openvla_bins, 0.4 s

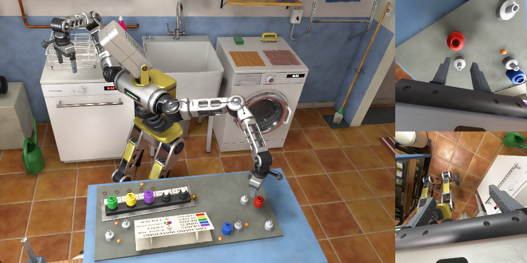R -644 -327 1682, -8 76 65, -75 -47 46, 110. L 263 276 1566, -7 76 65, -48 54 -69, 41. Base. Camera 1316, 8 -76 -65

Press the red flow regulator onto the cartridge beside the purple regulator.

128 128 128 128 128 128 255 148 139 139 128 126 129 96 128 128 128
